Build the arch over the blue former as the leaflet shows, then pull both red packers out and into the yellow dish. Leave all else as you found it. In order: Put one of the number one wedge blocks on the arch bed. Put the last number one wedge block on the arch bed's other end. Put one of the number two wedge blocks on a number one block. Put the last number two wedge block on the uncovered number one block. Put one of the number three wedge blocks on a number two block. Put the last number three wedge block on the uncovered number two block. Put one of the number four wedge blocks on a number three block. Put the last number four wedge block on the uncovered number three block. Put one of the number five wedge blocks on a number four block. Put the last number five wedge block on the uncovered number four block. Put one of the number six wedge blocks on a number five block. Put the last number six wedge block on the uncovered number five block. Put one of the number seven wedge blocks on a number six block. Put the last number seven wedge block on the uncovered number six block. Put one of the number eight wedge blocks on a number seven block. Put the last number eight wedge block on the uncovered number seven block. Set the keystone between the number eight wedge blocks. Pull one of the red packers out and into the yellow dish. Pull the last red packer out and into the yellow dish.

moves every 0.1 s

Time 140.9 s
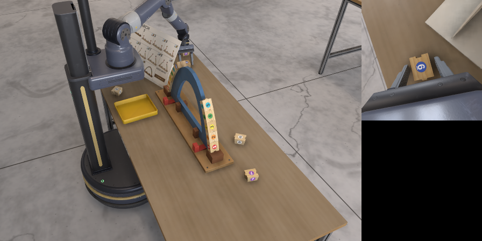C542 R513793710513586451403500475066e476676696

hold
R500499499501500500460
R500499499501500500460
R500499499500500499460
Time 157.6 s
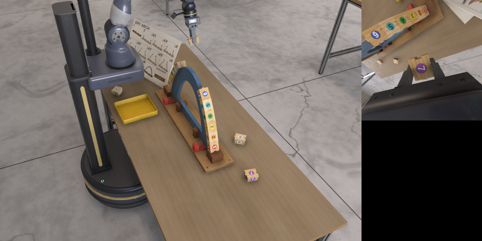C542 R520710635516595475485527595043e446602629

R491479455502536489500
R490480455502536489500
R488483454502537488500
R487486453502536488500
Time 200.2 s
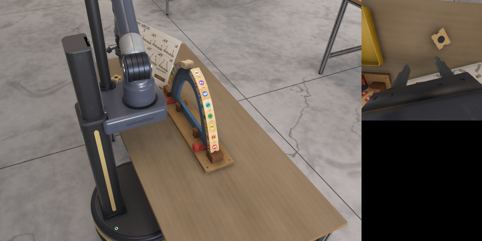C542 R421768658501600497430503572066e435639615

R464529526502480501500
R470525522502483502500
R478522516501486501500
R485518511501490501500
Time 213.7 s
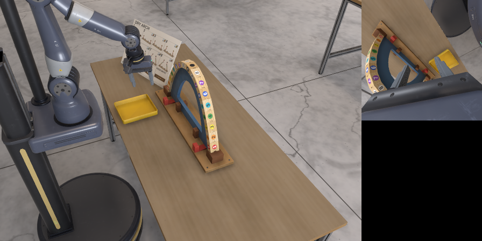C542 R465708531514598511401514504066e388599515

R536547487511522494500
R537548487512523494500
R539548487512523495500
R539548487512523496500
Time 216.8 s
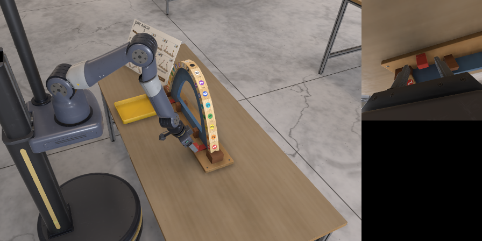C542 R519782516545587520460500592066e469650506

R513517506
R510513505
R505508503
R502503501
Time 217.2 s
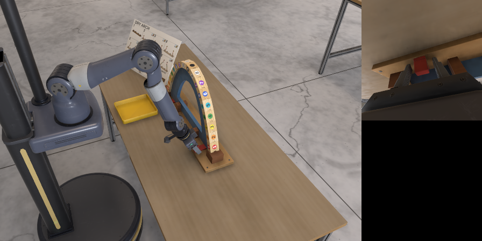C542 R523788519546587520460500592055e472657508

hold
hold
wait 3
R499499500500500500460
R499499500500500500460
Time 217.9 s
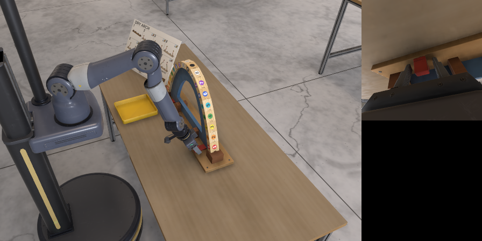C542 R523788519546587520460500592053e472657508

R499499500500500500460
R499499499500500500460
R500499499500500500465
hold
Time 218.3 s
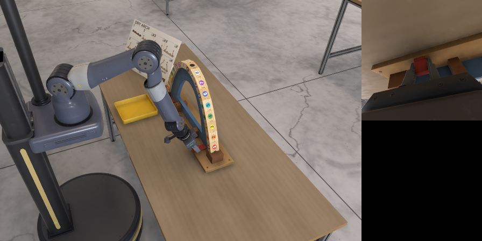C542 R523788519545587520460500592029e472657508

R499499499
R497499499
R494499497
R492499496
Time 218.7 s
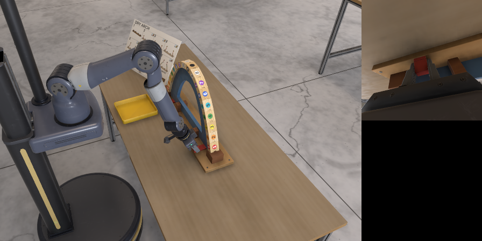C542 R522788518546587520460500592029e472657508

R491499496
R491499496
R490499496
R489499496
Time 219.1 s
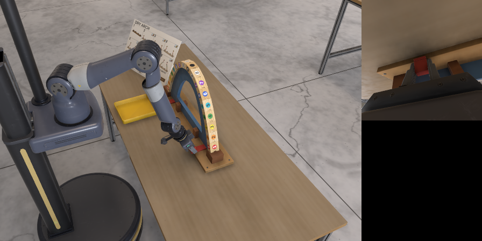C542 R519788516546587520460500592029e471656506

R490499496
R490499496
R490499496
R490499495
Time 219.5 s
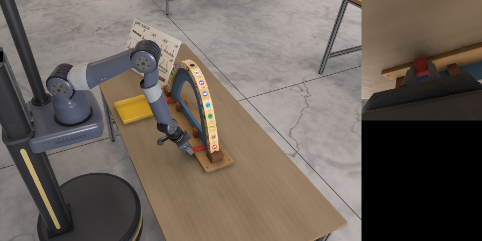C542 R516788515546587520460500592029e471655504

R491499496
R491499497
R493500497
hold
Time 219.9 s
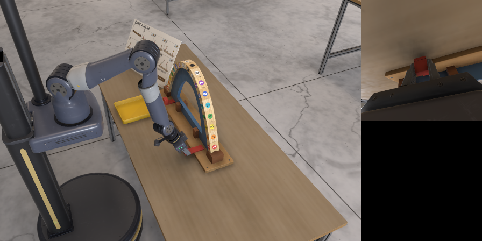C542 R512788513546587520460500592029e470655503

hold
R499499500
hold
R495494500500503501500
R488484500500506503500
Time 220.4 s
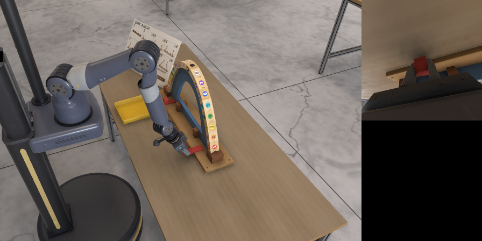C542 R511787513545587519462500592029e470654503

R480478504502509506500
R475477511504511509500
R475480516504511511500
R479485518504509511500
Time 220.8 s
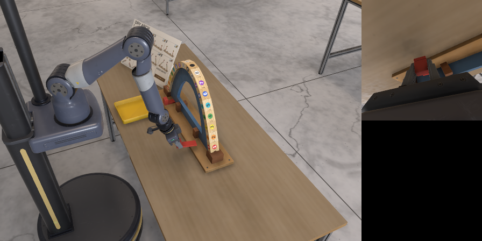C542 R503779516539591517474493596029e465642508

R482489518504508510500
R483491517504507509500
R483491519504507508500
R482492522504507509500
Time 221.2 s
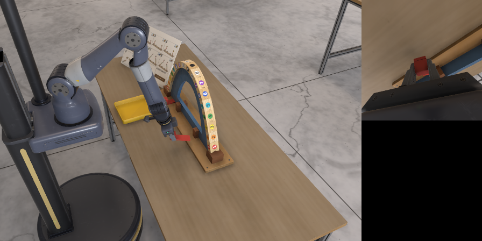C542 R494774525527594519489484598029e461637514

R480492527503508510500
R477491533503509511500
R474490539502511511500
R471491544501512510500
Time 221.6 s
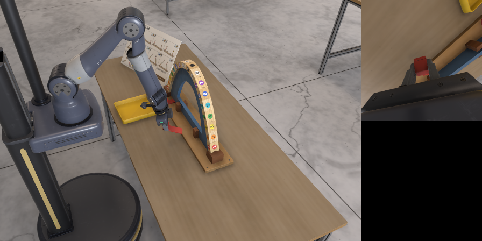C542 R485770540514597520504479598029e457632524

R470492545499512508500
R471493543497512505500
R475494539497511503500
R479496533496510501500
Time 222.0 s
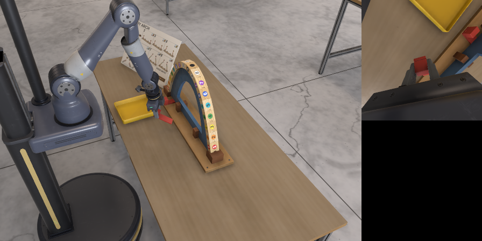C542 R473768558509599515522484596029e449629541

R482497526496509499500
R484498523496508498500
R485499521496507498500
R485499521495507498500
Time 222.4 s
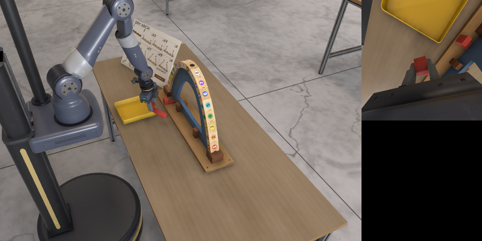C542 R466767569512599506533490594029e442628553

R482500521495507497500
R480501523494508495500
R476503526492510493500
R470504531490512490500
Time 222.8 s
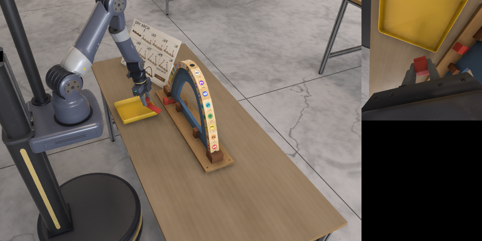C542 R458768580519598495543496590029e432629566

R463507533489514489500
R457511533490515488500
R457515528491514488500
R459517522493513490500
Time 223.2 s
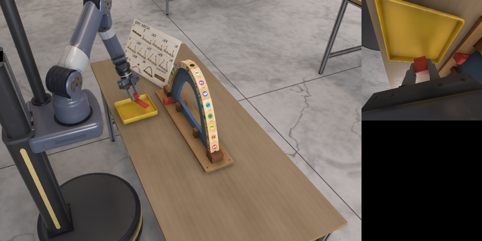C542 R443772592531592476559501581029e413639586

R467518515496511494500
R476518509498509496500
R485514505499506498500
R493507502
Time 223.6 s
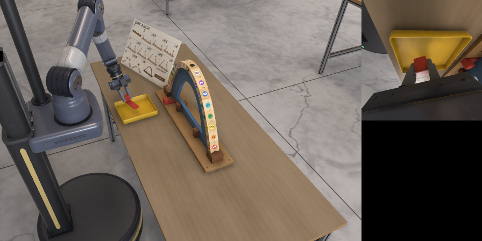C542 R430779599535587465570500571029e404649594

R498501500500501500500
hold
hold
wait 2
R501500498
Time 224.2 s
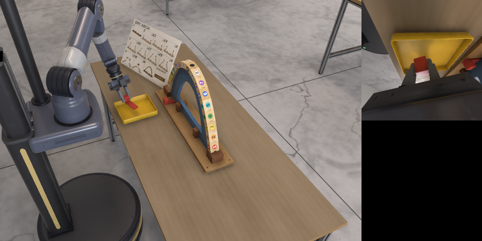C542 R429780599535587464572500570029e404650595

hold
hold
hold
R498508492500499500500
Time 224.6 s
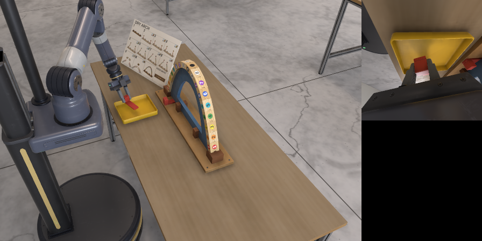C542 R429781599535587465571500570029e404650595

R496517485500498500500
R497520488500498500500
R499517496
R500514499
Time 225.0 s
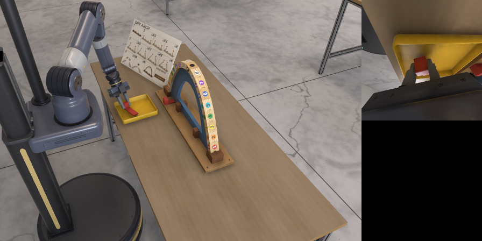C542 R428788595536587465570500571029e404656597

R500510499
R500506499
R500504499
R500502499
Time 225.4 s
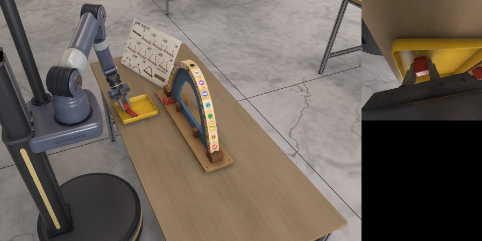C542 R428792595536587465570500571029e404659598

hold
hold
R500500499500500500526
hold
hold
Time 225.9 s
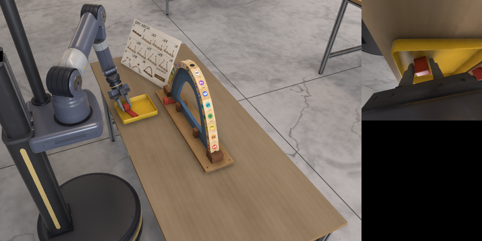C542 R428792595536587465570500571044e404659599

hold
hold
hold
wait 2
R499488501
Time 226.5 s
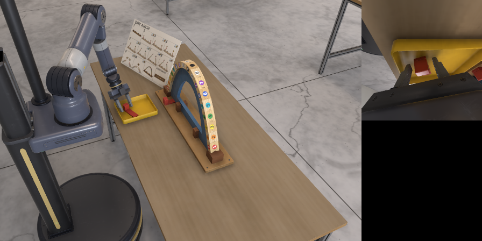C542 R428792595536587465570500571055e404659599

R500476503500498501500
R512471503501489502500
R529473503503479504500
R542479503504471504500
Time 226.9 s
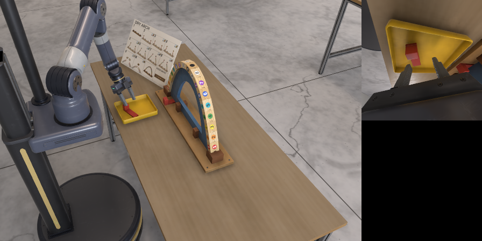C542 R436780597539589476553500585055e407648593

R548486503504466502500
R547492505502464500500
R544494507501464499500
R543494508501465498500
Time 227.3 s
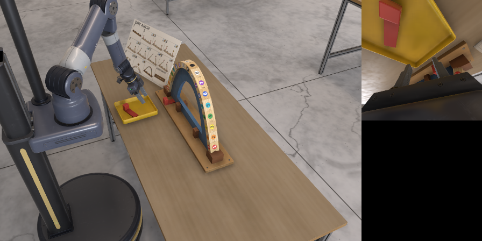C542 R454777599544590498509498600055e421642584

R543494509500467498500
R540496508500471497500
R534498507500478496500
R525502506500486496500
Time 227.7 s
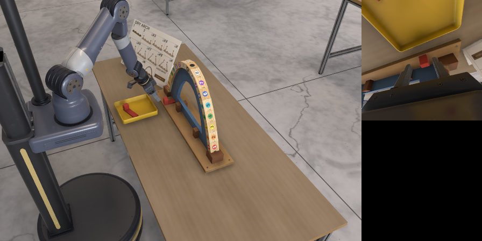C542 R473776603545588517464500593055e434642577

R516504505500492497500
R508503502501496499500
hold
hold
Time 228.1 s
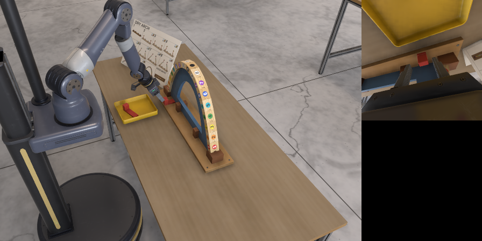C542 R476777604545587520459500591055e437644576

R499499500500500499500
hold
hold
R507508502
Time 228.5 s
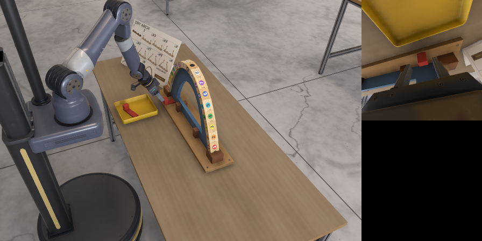C542 R476777604546586520459500591055e437645576

R513518505500501500500
R515522505500501501500
R513519505
R510515504
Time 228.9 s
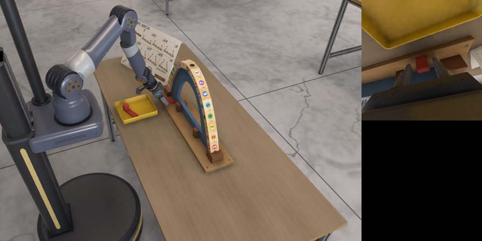C542 R482786607545587520460500592055e441653578

R507510503500501500500
R504504501
hold
hold
hold
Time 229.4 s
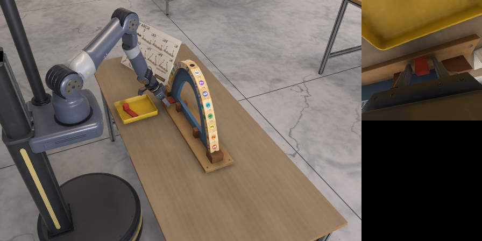C542 R484788607545587519461500592055e443656578

hold
hold
R499499499
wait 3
R499499499500500500460
R499499499500500500460
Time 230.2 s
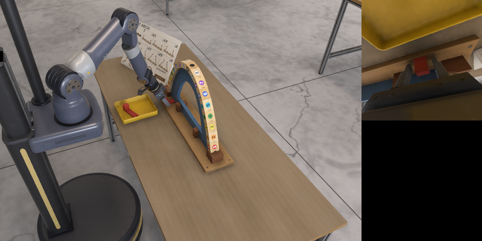C542 R483788607545587519461500592054e443656579

R500499499501500500460
R500500499501500500460
R500500498500500500464
hold
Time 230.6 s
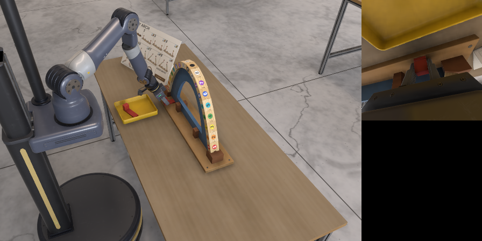C542 R483788607545587520461500592029e443656578

hold
hold
R498499498
R497499497
R495499496
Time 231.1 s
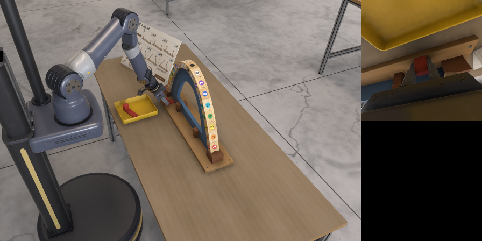C542 R483788607545587520461500592029e443656578

R492499496
R491499495
R491499495
R491499495
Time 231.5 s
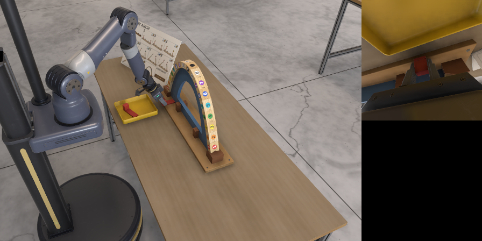C542 R480788606546587520461500592029e441655579

R490499495
R490499494
R490499494
R491499495
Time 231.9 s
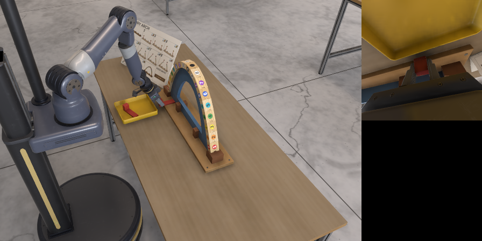C542 R476788604546587520461500592029e440655580

R491499495
R491499495
R491499495
R494500496
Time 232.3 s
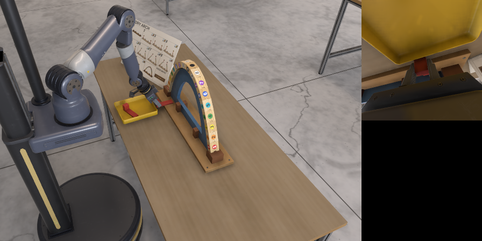C542 R472788602545587519461500592029e439654581

hold
hold
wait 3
R499500498
hold
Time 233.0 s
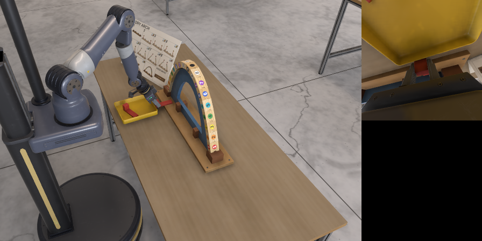C542 R472788602546587520461500592029e438654581

hold
hold
R496493498500503501500
R493485497500507502500
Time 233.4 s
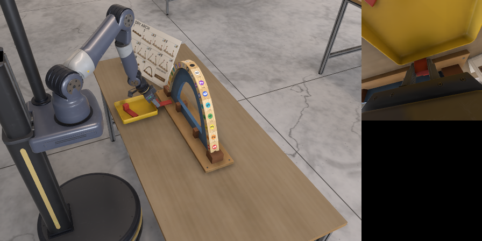C542 R471786602545587518464499593029e438653581

R494481498500510501500
R494482500501514501500
R490482503502520500500
R484483504502526499500
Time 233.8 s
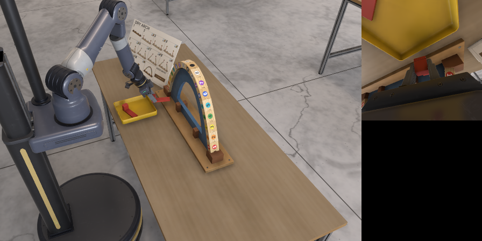C542 R467779603548587508488497599029e431646581

R474486505502531499500
R464489505502534500500
R460493504500535501500
R460498504498534503500
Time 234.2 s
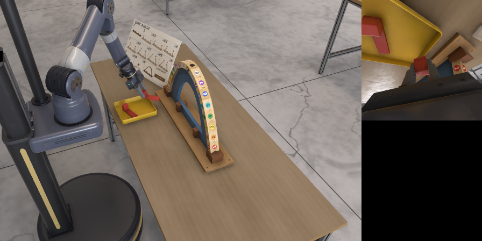C542 R452775605546587485537496593029e417644587

R464504504497530503500
R472508504497526501500
R481512503497521499500
R488513503498514499500
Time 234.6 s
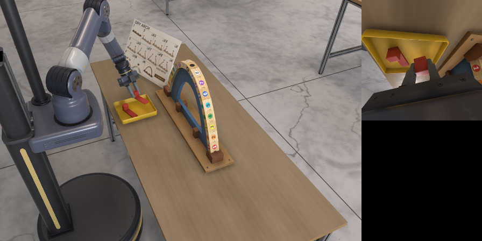C542 R441779607537587466567500574029e411650593

R494509501500507499500
hold
hold
R501499499500500500500
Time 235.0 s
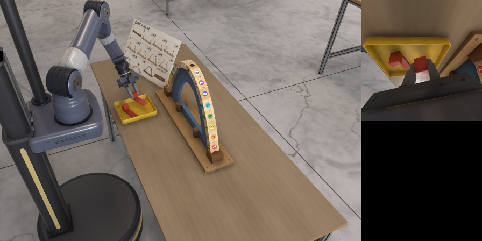C542 R440781608536587465570500572029e410653595

R500501499
R500509499500501500500
R500517499500502500500
R501519499
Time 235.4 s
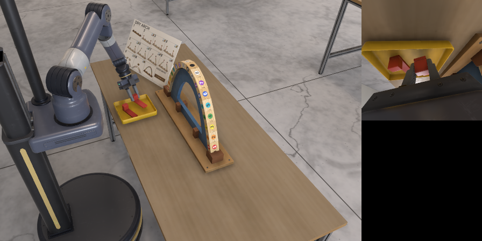C542 R440786608535586464571500570029e411657596

R500517499
R500513499
R500509499
R500506499
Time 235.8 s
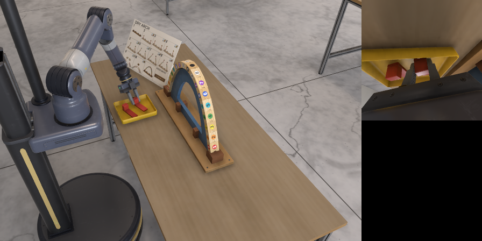C542 R440791608535587464571500570029e411662598

R500504499
R500502499
hold
hold
R500499499
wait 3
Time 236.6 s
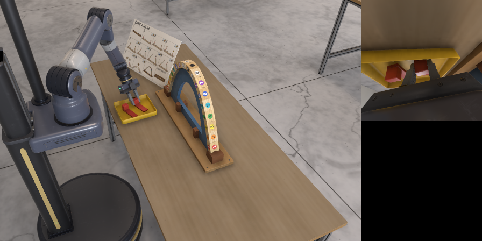C542 R440792608535587464571500570029e412663598

R500500499500500500526
hold
hold
hold
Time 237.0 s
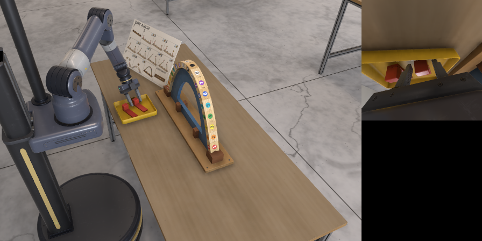C542 R440792608535587464571500570055e412663598

hold
hold
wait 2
R498487501
R495473503
